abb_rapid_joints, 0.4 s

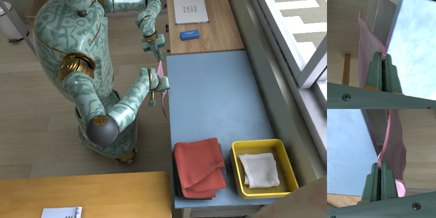R joints 128 66 -121 138 99 -58 -5, 432 -182 865, 23 40 -89, -97 0 -25, 3. L joints 90 23 -77 127 110 -124 51, 427 31 867, 25 -13 -96, 97 0 25, 3. Torso joints 195. Base. Camera 466 -836 1695, -3 55 -83, 100 -4 -6
T_ROB_R: MoveAbsJ [128.0,66.0,-120.5,137.7,99.1,-58.5,-5.3], vmax, fine, tool0;
T_ROB_R: g_MoveTo 2.7;
T_ROB_L: MoveAbsJ [90.1,22.9,-76.6,127.2,110.5,-123.6,50.6], vmax, fine, tool0;
T_ROB_L: g_MoveTo 2.8;
Set_torso [194.8];
Set_base [0.0,0.0,0.0];

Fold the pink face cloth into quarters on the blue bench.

T_ROB_R: MoveAbsJ [128.0,65.9,-120.6,137.6,99.2,-58.5,-5.3], vmax, fine, tool0;
T_ROB_R: g_MoveTo 0.3;
T_ROB_L: MoveAbsJ [90.1,23.0,-76.5,127.1,110.5,-123.6,50.5], vmax, fine, tool0;
T_ROB_L: g_MoveTo 0.8;
